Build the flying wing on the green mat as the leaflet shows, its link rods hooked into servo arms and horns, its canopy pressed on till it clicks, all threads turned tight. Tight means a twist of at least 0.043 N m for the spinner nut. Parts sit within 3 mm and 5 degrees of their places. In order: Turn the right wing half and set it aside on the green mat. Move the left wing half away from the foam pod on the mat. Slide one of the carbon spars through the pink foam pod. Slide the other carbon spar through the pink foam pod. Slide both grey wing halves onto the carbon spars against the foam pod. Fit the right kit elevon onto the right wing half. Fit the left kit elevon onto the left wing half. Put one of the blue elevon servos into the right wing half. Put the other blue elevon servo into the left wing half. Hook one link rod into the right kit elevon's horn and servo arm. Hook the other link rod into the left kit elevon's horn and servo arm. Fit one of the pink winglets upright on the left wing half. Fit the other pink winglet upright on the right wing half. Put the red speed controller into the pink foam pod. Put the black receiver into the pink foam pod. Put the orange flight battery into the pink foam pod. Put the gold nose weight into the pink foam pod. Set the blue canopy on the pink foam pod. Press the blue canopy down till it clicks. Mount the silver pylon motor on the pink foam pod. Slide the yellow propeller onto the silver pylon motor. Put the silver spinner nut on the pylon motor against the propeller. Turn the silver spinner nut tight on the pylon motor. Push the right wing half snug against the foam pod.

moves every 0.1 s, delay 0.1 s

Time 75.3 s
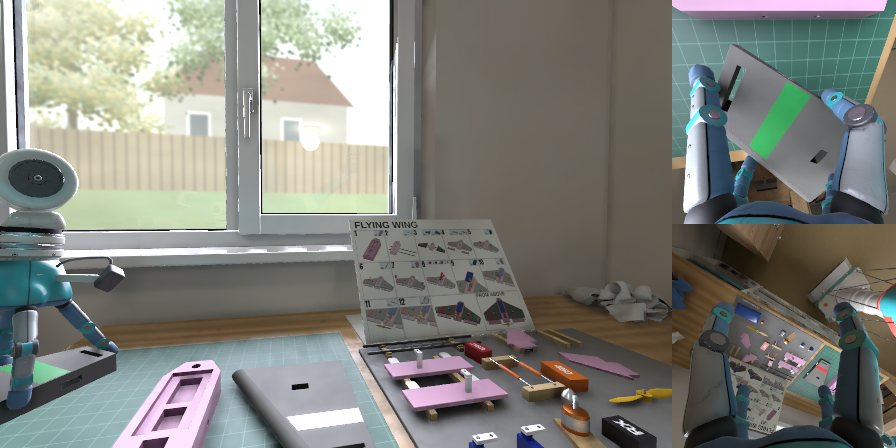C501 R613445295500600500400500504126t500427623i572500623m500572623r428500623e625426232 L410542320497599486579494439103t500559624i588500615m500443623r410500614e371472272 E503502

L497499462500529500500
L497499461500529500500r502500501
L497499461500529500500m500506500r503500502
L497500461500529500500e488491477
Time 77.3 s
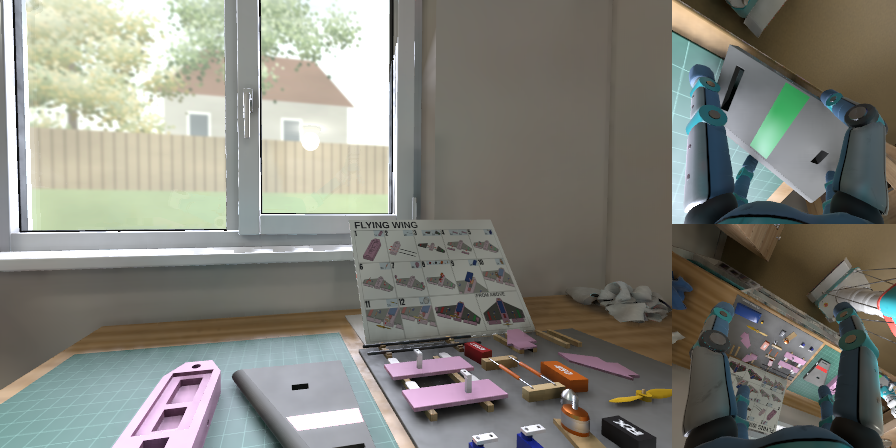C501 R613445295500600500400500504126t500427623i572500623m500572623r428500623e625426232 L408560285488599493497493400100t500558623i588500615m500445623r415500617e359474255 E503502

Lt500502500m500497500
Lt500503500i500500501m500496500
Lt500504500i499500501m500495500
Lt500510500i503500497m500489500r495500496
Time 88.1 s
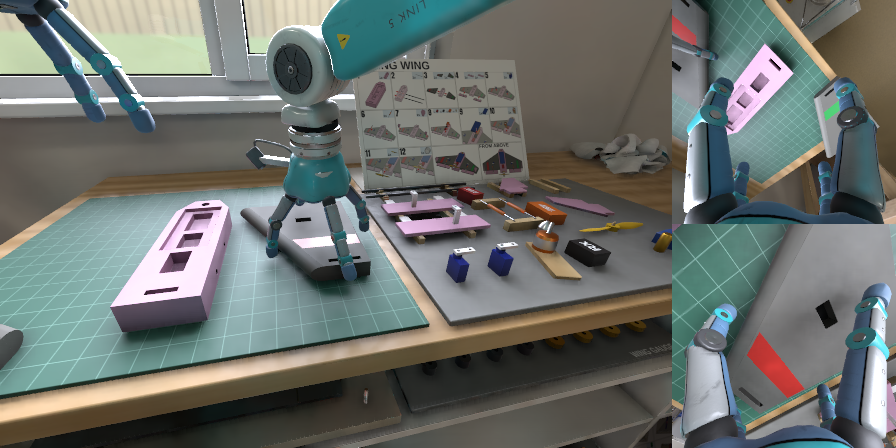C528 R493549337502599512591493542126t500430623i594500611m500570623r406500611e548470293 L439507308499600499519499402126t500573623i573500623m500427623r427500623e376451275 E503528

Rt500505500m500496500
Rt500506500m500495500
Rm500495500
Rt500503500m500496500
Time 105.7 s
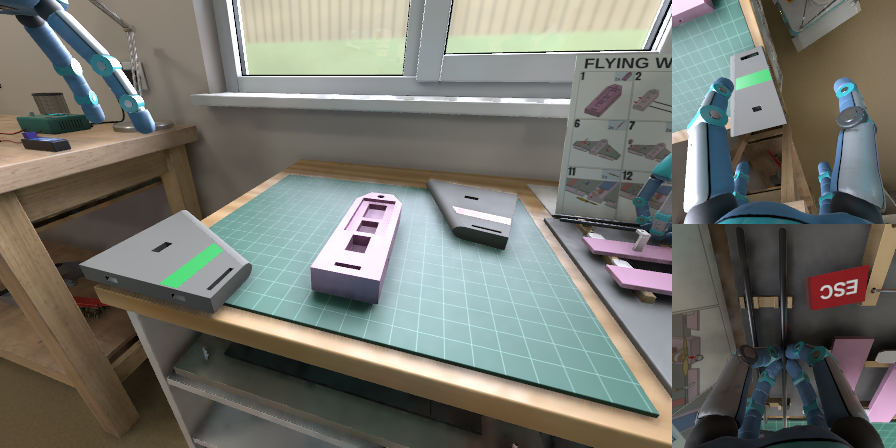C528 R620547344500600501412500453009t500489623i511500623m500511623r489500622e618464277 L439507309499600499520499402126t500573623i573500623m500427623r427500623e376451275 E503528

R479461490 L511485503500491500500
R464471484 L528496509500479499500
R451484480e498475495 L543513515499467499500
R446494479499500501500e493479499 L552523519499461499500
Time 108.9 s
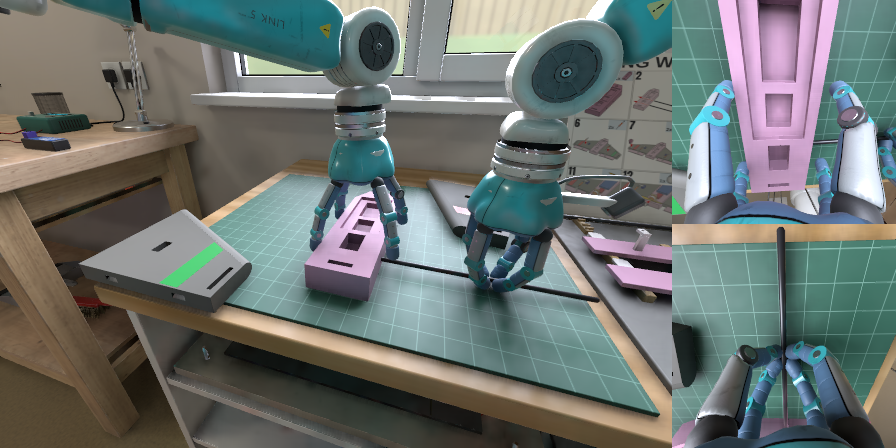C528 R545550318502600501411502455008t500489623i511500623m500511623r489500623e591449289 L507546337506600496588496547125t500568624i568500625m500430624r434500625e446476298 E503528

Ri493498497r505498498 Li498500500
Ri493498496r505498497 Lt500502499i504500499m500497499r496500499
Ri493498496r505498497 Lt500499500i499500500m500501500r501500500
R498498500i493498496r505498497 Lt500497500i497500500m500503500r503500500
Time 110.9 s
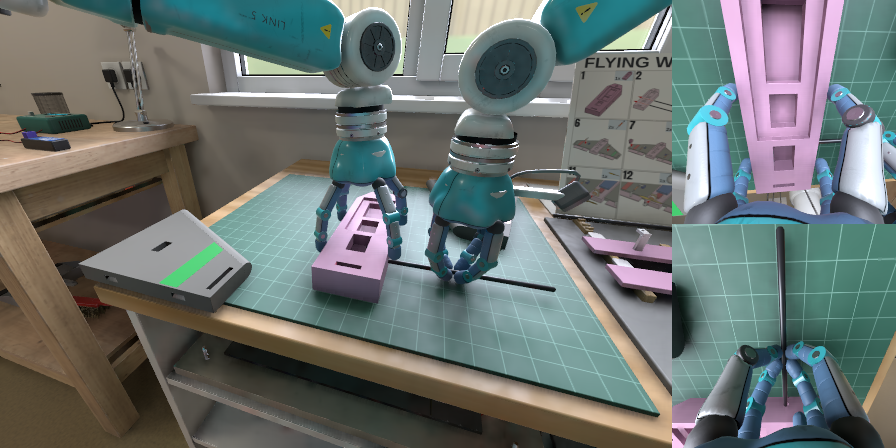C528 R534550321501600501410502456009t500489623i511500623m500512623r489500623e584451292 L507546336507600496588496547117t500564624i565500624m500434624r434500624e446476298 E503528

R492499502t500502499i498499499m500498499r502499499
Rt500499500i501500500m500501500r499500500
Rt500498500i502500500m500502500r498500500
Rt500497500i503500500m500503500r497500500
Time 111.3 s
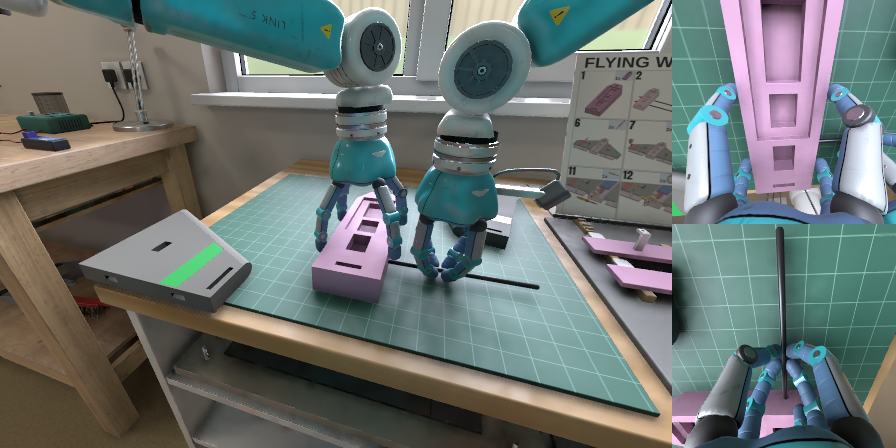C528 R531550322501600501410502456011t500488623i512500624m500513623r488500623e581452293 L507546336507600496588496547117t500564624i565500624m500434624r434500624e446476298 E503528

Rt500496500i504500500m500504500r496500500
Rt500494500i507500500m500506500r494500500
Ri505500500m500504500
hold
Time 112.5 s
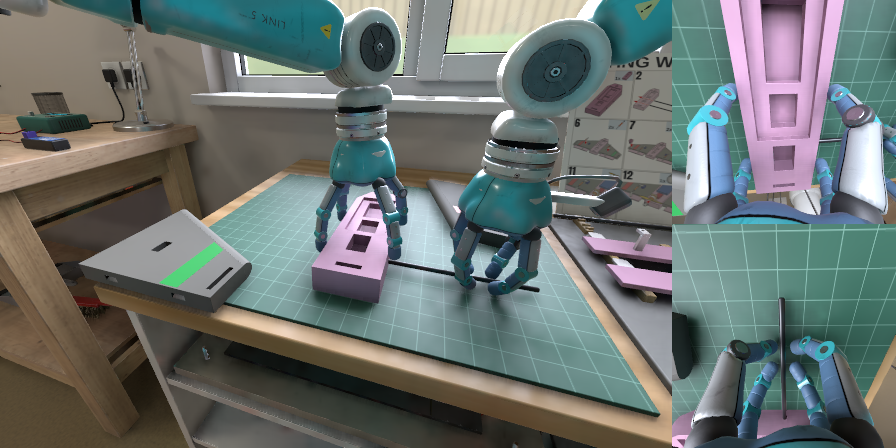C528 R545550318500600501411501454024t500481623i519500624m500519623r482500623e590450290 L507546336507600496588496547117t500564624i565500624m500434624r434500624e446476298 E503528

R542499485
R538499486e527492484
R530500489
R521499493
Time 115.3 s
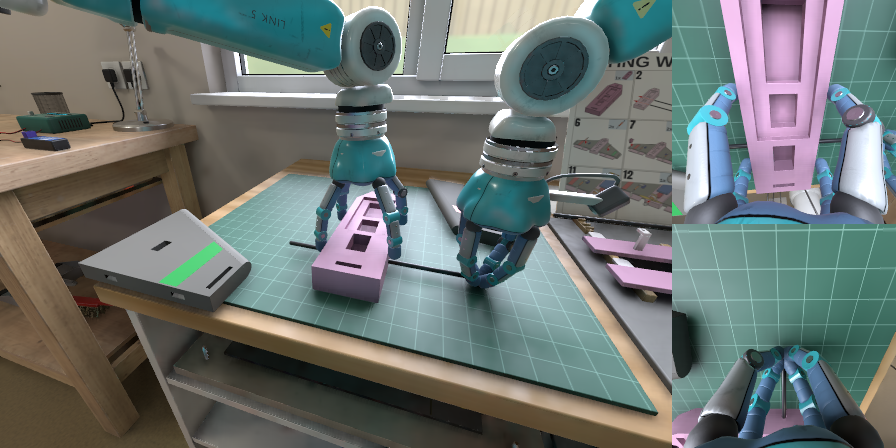C528 R541550319501600501411501454001t500493624i507500624m500507624r494500625e590449290 L507546336507600496588496547117t500564624i565500624m500434624r434500624e446476298 E503528

R492498502i492500496m500494496r507500495
Rt500505497
Rr507500496
Rr507500496
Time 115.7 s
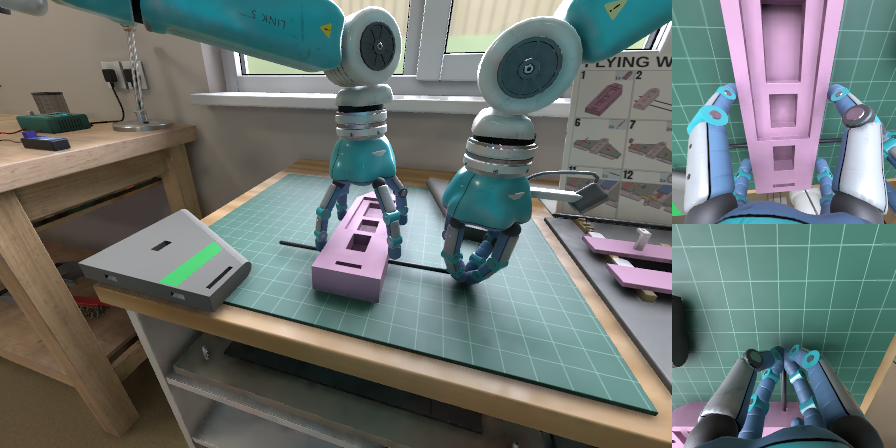C528 R538550320501600501411501454001t500493624i507500624m500507623r494500624e587450291 L507546336507600496588496547117t500564624i565500624m500434624r434500624e446476298 E503528

R500499499m500494497
Rr507500496
Ri493500496
R500499499
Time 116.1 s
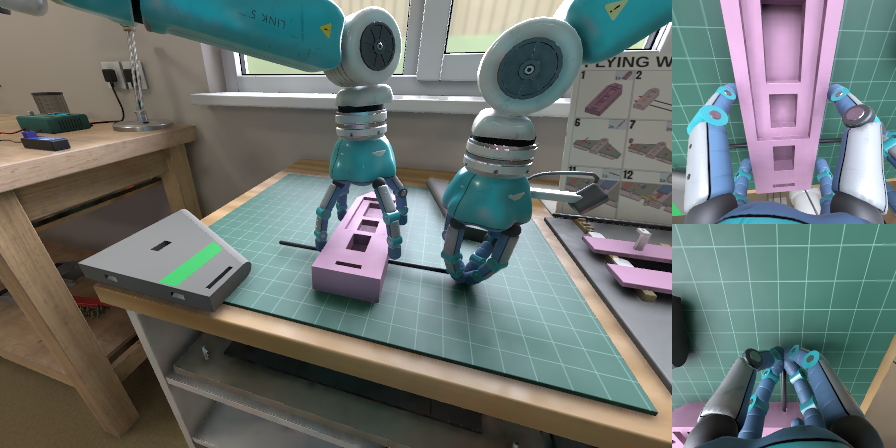C528 R538550320500600501411501454001t500493624i507500624m500508624r493500624e587450291 L507546336507600496588496547117t500564624i565500624m500434624r434500624e446476298 E503528

hold
hold
R503495498
R505490498t500504497m500495496r506500496
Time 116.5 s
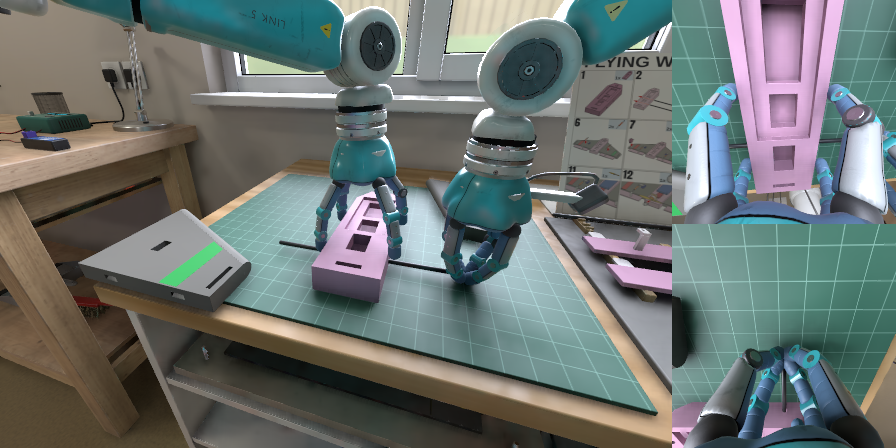C528 R538550320500600501411501454001t500493624i507500624m500508624r493500624e587450291 L507546336507600496588496547117t500564624i565500624m500434624r434500624e446476298 E503528

R504481499t500500498i498500498m500499498r501500498
R504473500t500492499i508500499m500508499r492500499
R513466504t500487500i514500500m500513500r486500500e514479489
R527463510i513500500
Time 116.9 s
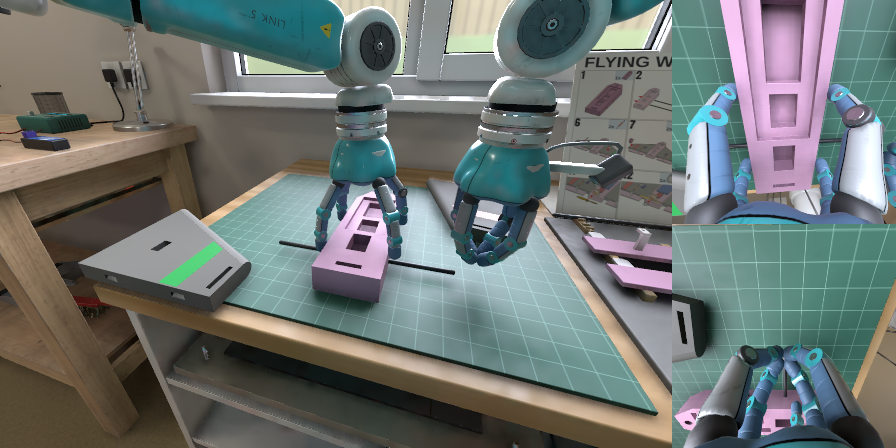C528 R541541320501600501411501454009t500488623i509500623m500511622r490500623e590446289 L507546336507600496588496547117t500564624i565500624m500434624r434500624e446476298 E503528

R542473515
R552486519t500498500i504500500m500503500r497500500
R557495521i501500500
R558498522t500501500m500499500
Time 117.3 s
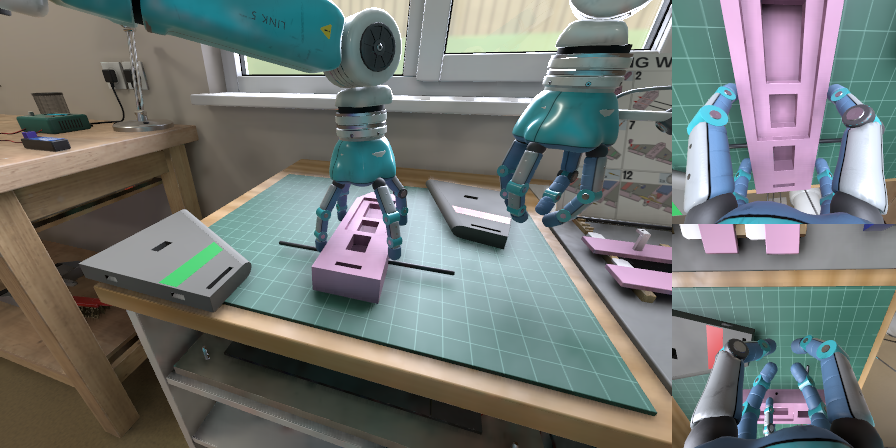C528 R560532327500600501411501454027t500479623i520500623m500520623r480500623e602441283 L507546336507600496588496547117t500564624i565500624m500434624r434500624e446476298 E503528

R558499522
R558499522i499500500
R558499522r501500500
R558499521t500501500i499500500m500499500
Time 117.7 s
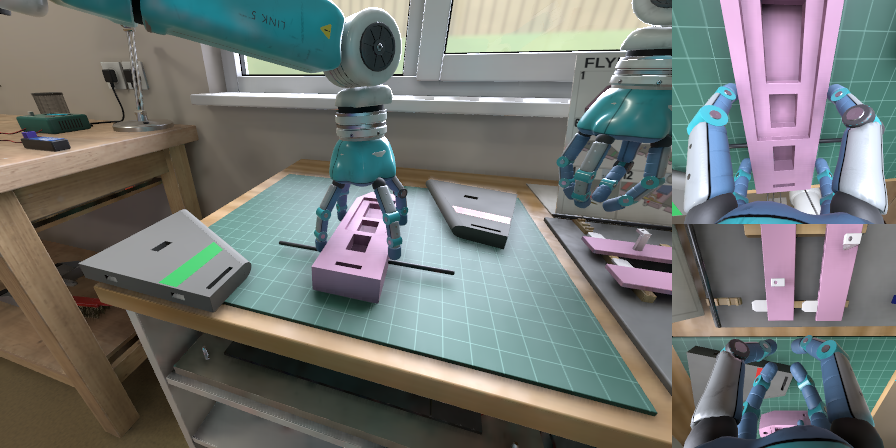C528 R585532338500600501411500454026t500480623i520500623m500520623r480500623e612446278 L507546336507600496588496547117t500564624i565500624m500434624r434500624e446476298 E503528

R558499521
R557499521
R550502519
R542507516500500499500
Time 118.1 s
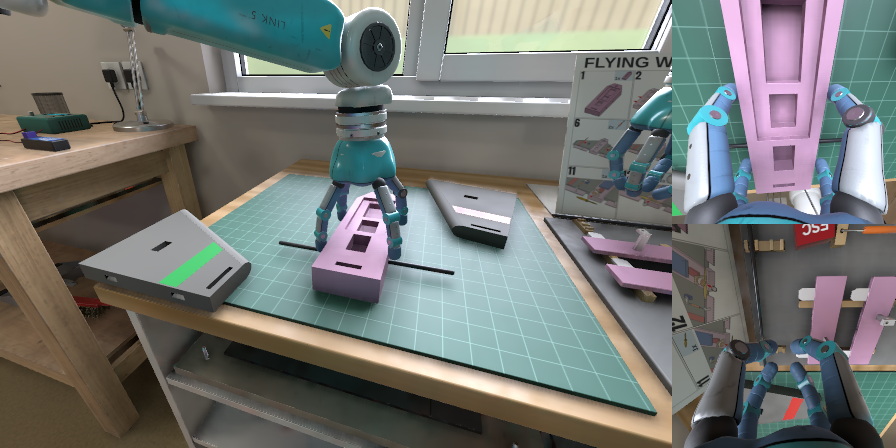C528 R609532347499600501411500454024t500481623i519500623m500519623r481500623e616454278 L507546336507600496588496547117t500564624i565500624m500434624r434500624e446476298 E503528

R528515511
R516523505
R507523502
R502519500
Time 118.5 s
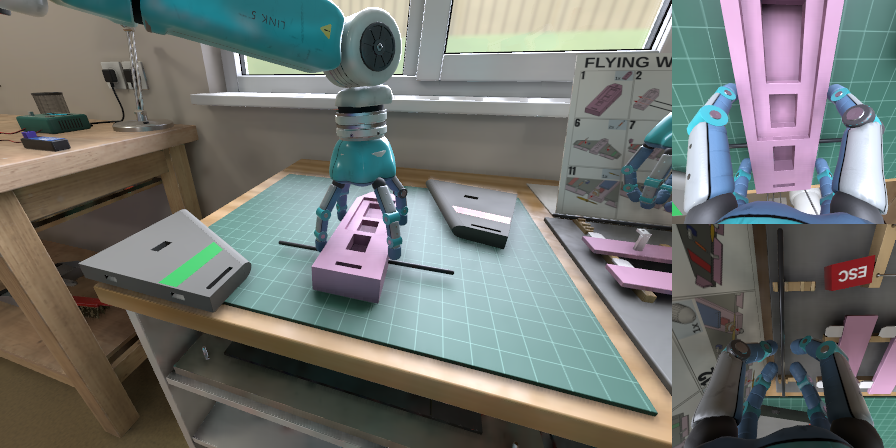C528 R620540352500600500411500454024t500481623i519500623m500519623r481500623e612465282 L507546336507600496588496547117t500564624i565500624m500434624r434500624e446476298 E503528

R499510500
R500503499
hold
R500498499
R500499499
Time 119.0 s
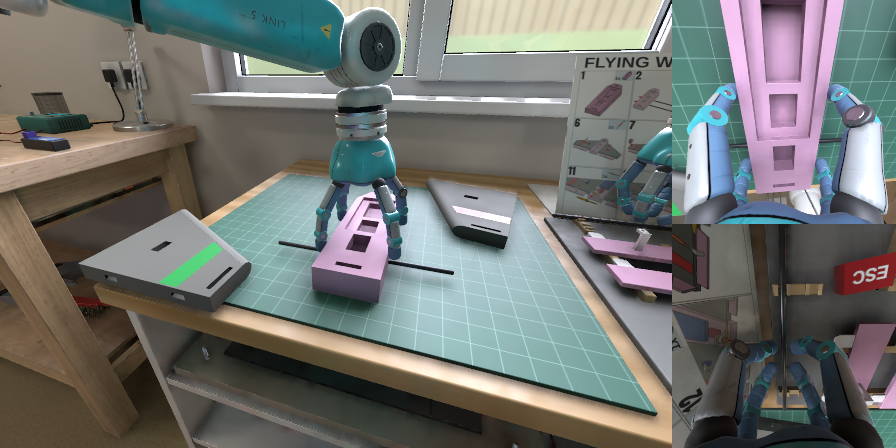C528 R620545352500600501411500454024t500481623i519500623m500519623r481500623e611469283 L507546336507600496588496547117t500564624i565500624m500434624r434500624e446476298 E503528

R503503498
R507507496
R506509497
R503509498
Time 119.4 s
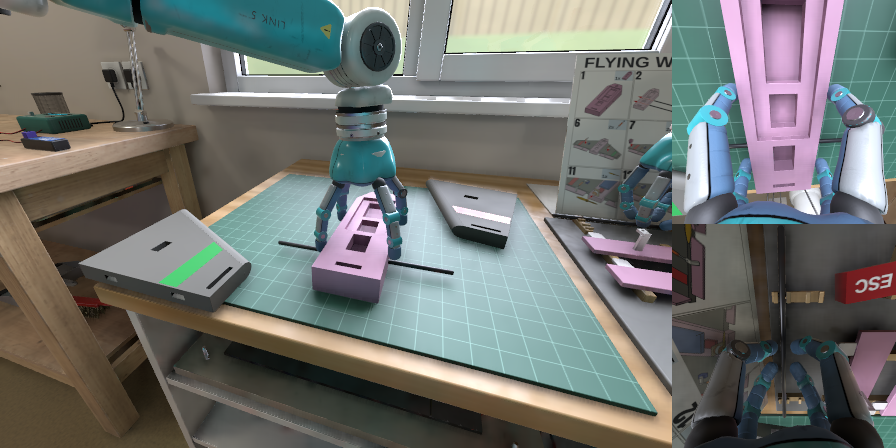C528 R622547351500600501411500454024t500481623i519500623m500519623r481500623e612470282 L507546336507600496588496547117t500564624i565500624m500434624r434500624e446476298 E503528

R500505499
hold
hold
Rt500505500i495500500m500496500r505500500
hold
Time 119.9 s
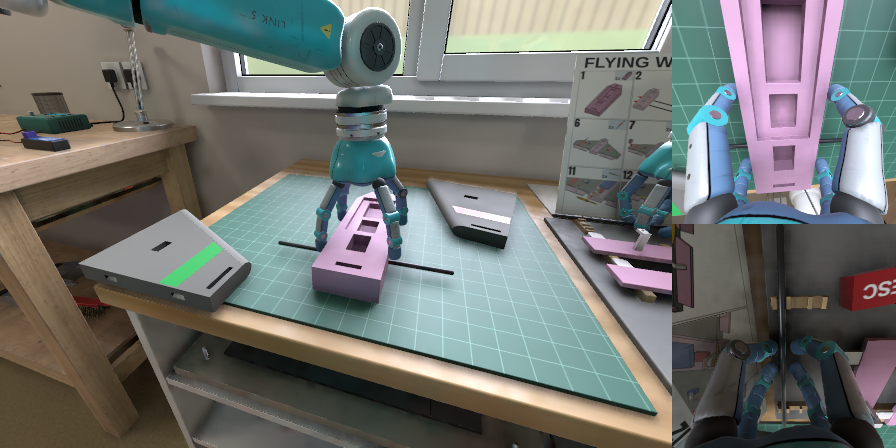C528 R622549351500600501411500454024t500481623i519500623m500519623r481500623e611472283 L507546336507600496588496547117t500564624i565500624m500434624r434500624e446476298 E503528

Rt500505500i495500500m500496500r505500500
Rt500505500i494500500m500495500r505500500
Rt500505500i495500500r505500500
Rt500505500i494500500m500495500r505500500
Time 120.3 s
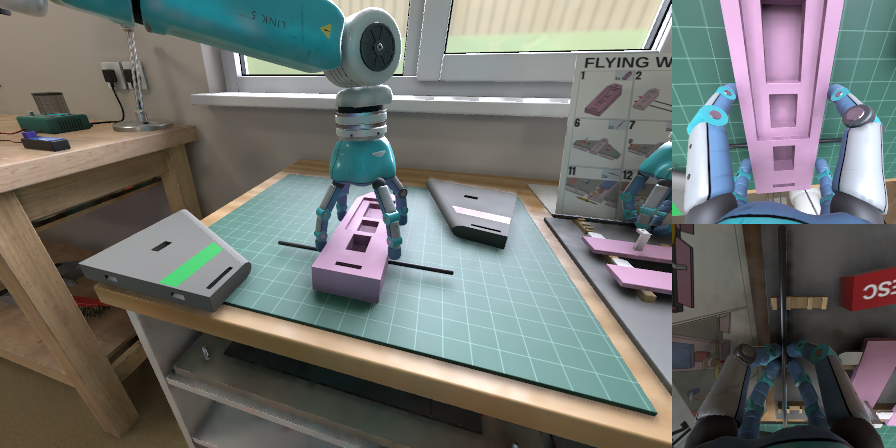C528 R622549351500600501411500454013t500488623i513500624m500514623r487500623e611472283 L507546336507600496588496547117t500564624i565500624m500434624r434500624e446476298 E503528

Rt500499500i499500500m500495500r506500500
Rt500503498i494500497m500496498r505500497
Rt500506496i491500495m500493496r507500495
Rm500494496
Ri493500497
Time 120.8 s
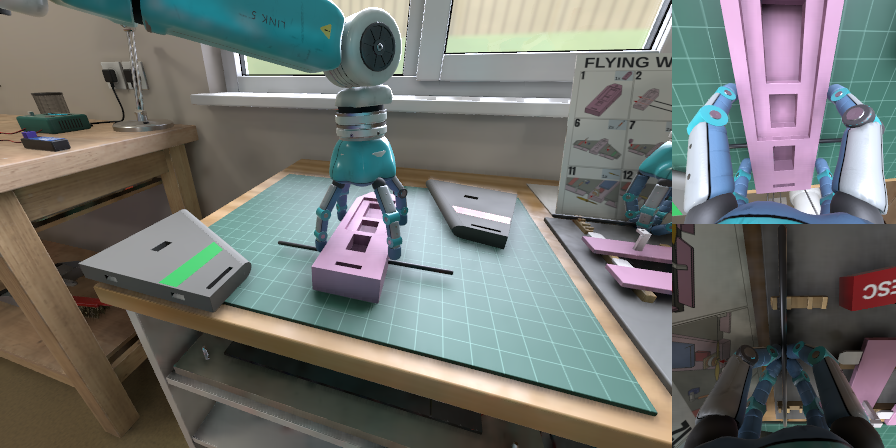C528 R622549351500600501411500454009t500489623i511500624m500511623r490500623e611472283 L507546336507600496588496547117t500564624i565500624m500434624r434500624e446476298 E503528

Rt500504499i495500498m500496498r505500498
Rt500501500i498500499r502500500
Rt500500502i499500501m500500502r499500502
Rt500503501i497500501m500498502r502500502
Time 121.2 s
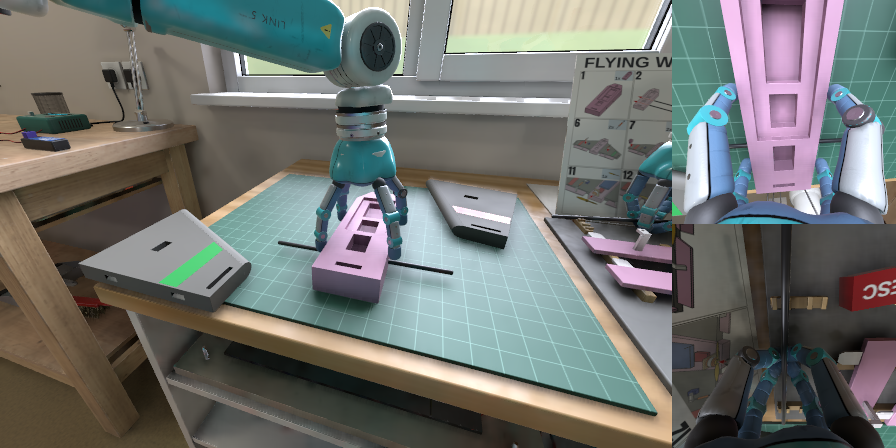C528 R622549351500600501411500454003t500492622i507500622m500509622r492500622e611472283 L507546336507600496588496547117t500564624i565500624m500434624r434500624e446476298 E503528

Rt500504501m500497501r503500501
Rt500506500i495500500m500494500r506500500
Rt500503498i496500498m500496498r504500498
Rt500506496i491500495m500492495r509500495
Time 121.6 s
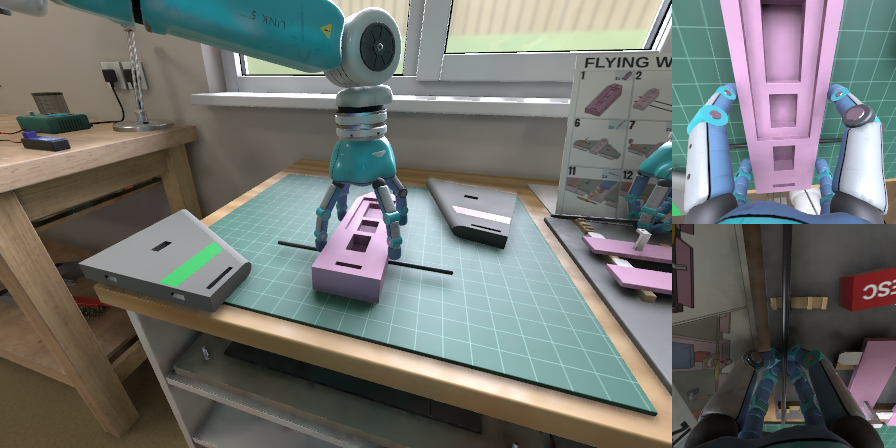C528 R622549351500600501411500454002t500493625i508500625m500509624r492500625e611472283 L507546336507600496588496547117t500564624i565500624m500434624r434500624e446476298 E503528

R499497500i491500494
R499497500500499500500t500508496i490500495m500491495r509500495
Rm500491496
hold
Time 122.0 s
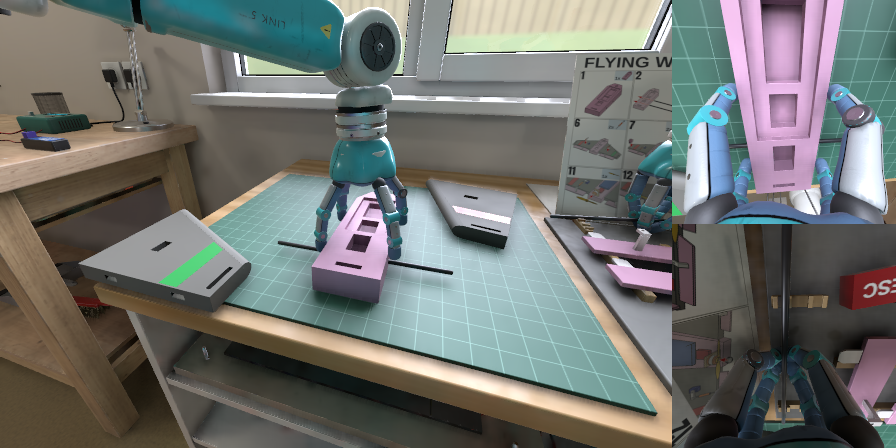C528 R622549351500600501411500453000t500493624i506500624m500507623r494500624e611472283 L507546336507600496588496547117t500564624i565500624m500434624r434500624e446476298 E503528

hold
Rt500506497i491500496m500492496
Rt500501498i498500497m500498497r502500497
Rt500493499i507500499m500507499r493500499
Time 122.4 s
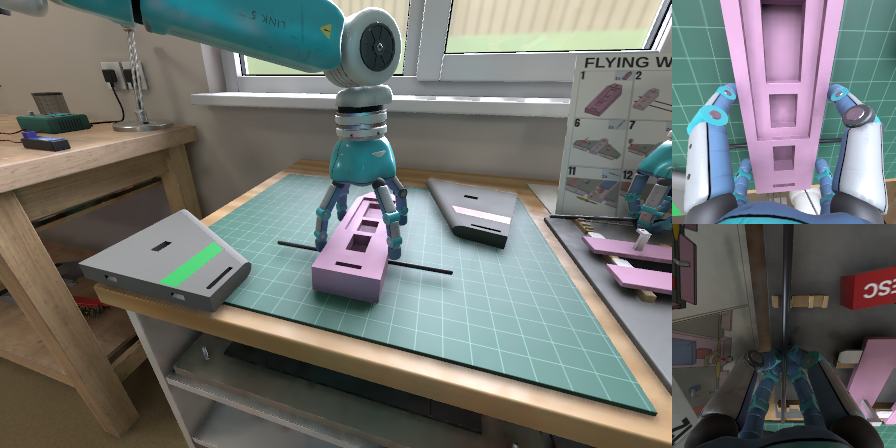C528 R622549351500600501412500453000t500493624i506500624m500507624r494500624e611472283 L507546336507600496588496547117t500564624i565500624m500434624r434500624e446476298 E503528

Rt500489499i512500499m500511500r488500500
Rt500490500
hold
hold
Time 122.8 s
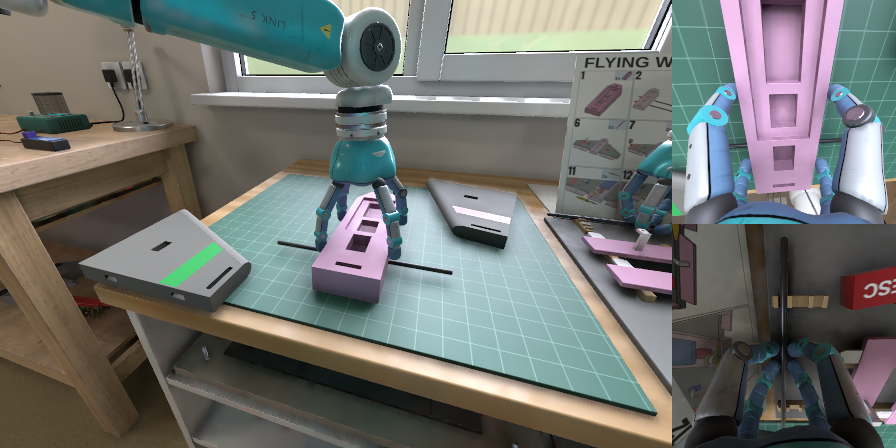C528 R622549351500600501412500453020t500483623i516500623m500516623r484500623e611472283 L507546336507600496588496547117t500564624i565500624m500434624r434500624e446476298 E503528

hold
R499497499
R497492500
R495487501501501500500
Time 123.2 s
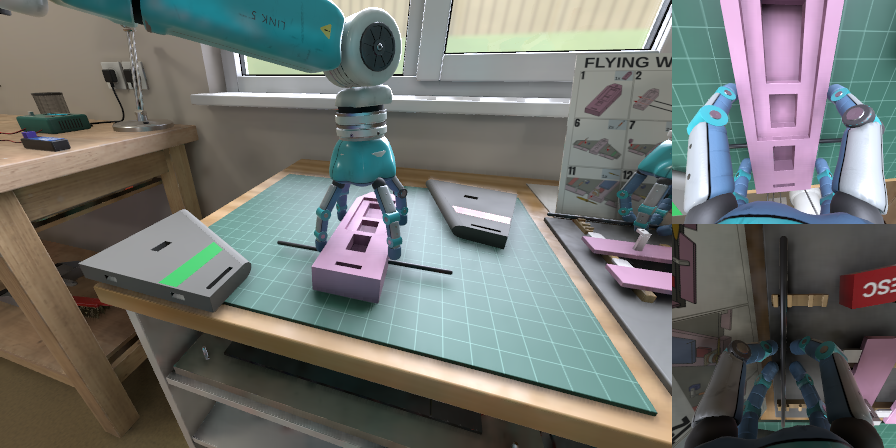C528 R622549351500600501412500453023t500481623i518500623m500518624r482500624e611472283 L507546336507600496588496547117t500564624i565500624m500434624r434500624e446476298 E503528

R494487501
R495489500
hold
hold
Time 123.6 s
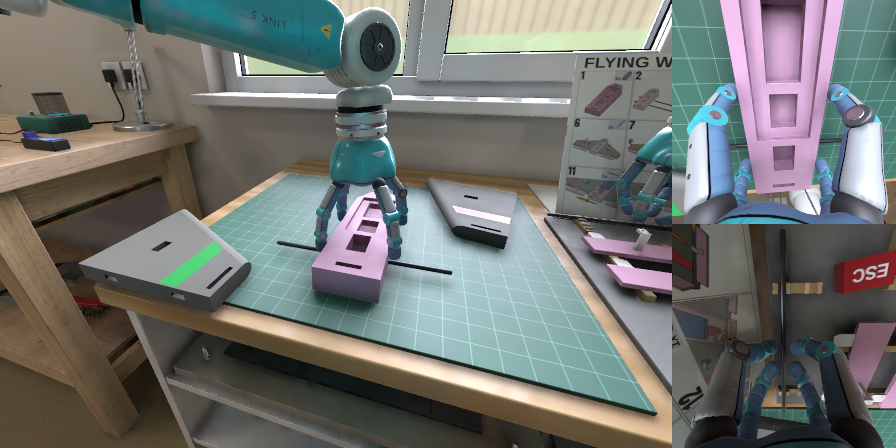C528 R619544352500600501411501454023t500481623i518500623m500518624r481500624e612468282 L507546336507600496588496547117t500564624i565500624m500434624r434500624e446476298 E503528

hold
R503494498
R506492497
R506497497
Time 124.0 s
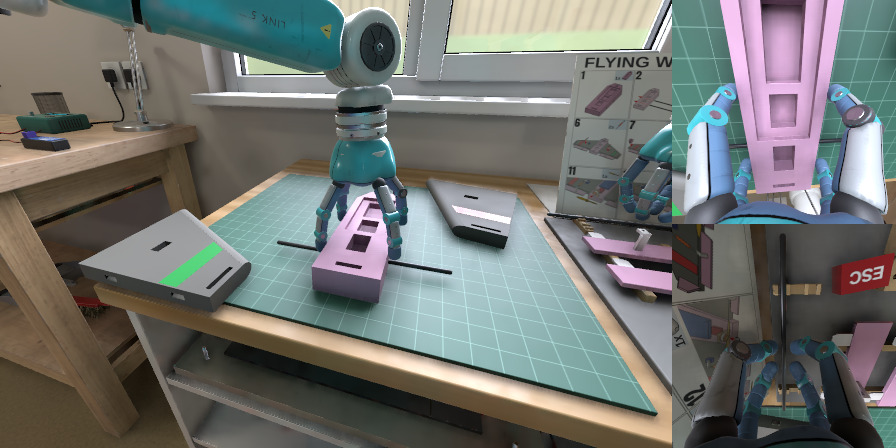C528 R620543352500600501411501454023t500481623i518500623m500518624r481500624e612468282 L507546336507600496588496547117t500564624i565500624m500434624r434500624e446476298 E503528

R504504498500499501500
R502504499
R500500499500500500500
hold
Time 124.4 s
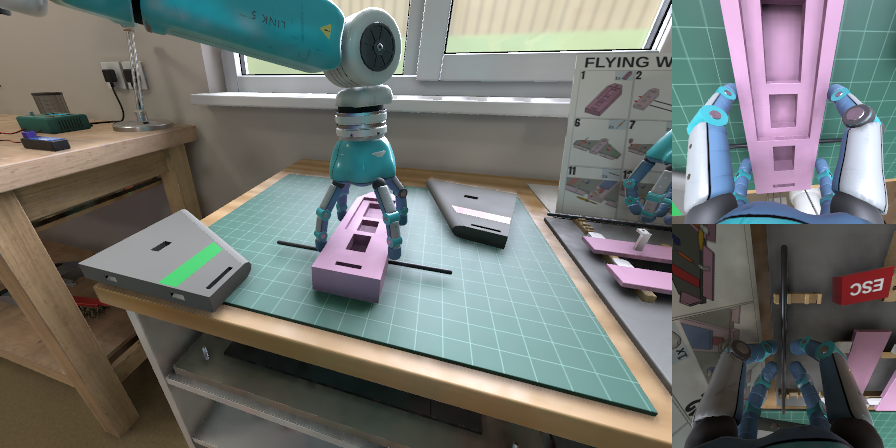C528 R622544351499600501412500453023t500481623i518500623m500518624r481500624e613469282 L507546336507600496588496547117t500564624i565500624m500434624r434500624e446476298 E503528

R500498499
R500498500
R495494501
R490491502
R489496503
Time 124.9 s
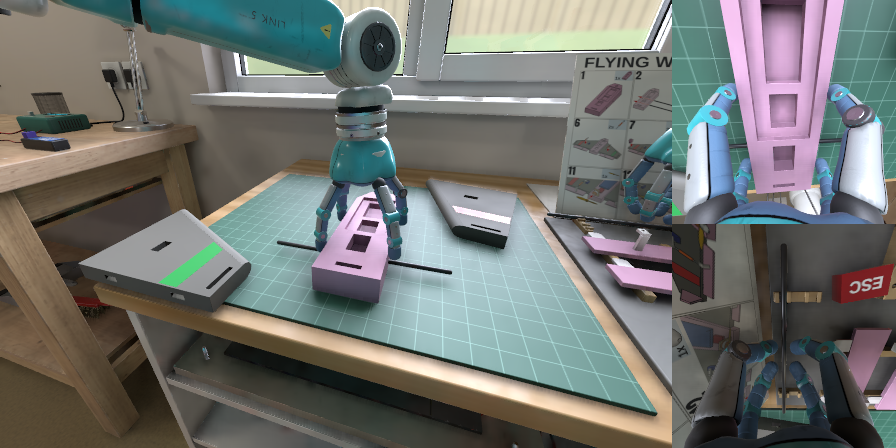C528 R621544351499600501411500454023t500481623i518500623m500518624r481500624e612468282 L507546336507600496588496547117t500564624i565500624m500434624r434500624e446476298 E503528

R491504502499501500500
R496505501
R498501500500500500500
hold
